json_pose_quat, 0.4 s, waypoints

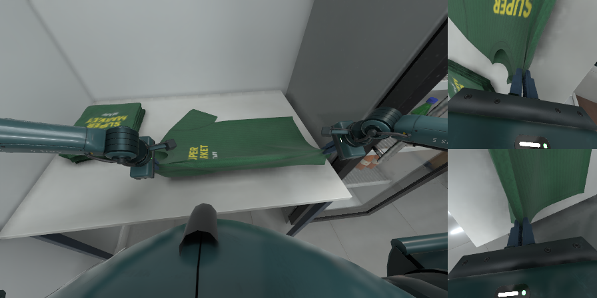R 464 -416 908, 40 0 -92, 92 1 40, 4. L 457 184 909, 40 1 -92, -92 -1 -40, 5. Base. Head -6 48. Camera 108 -8 1357, 66 -7 -74, -10 -99 0
{"right": {"position": [0.464, -0.416, 0.908], "rotation": [0.144, 0.689, 0.695, 0.144], "gripper": 0.004}, "left": {"position": [0.457, 0.184, 0.909], "rotation": [0.149, -0.695, 0.689, -0.140], "gripper": 0.005}, "base": [0.000, 0.000, 0.000], "head": [-0.104, 0.839]}

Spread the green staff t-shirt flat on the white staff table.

{"right": {"position": [0.438, -0.415, 0.884], "rotation": [0.145, 0.689, 0.695, 0.145], "gripper": 0.000}, "left": {"position": [0.432, 0.183, 0.885], "rotation": [0.151, -0.695, 0.689, -0.142], "gripper": 0.000}, "head": [-0.104, 0.838]}
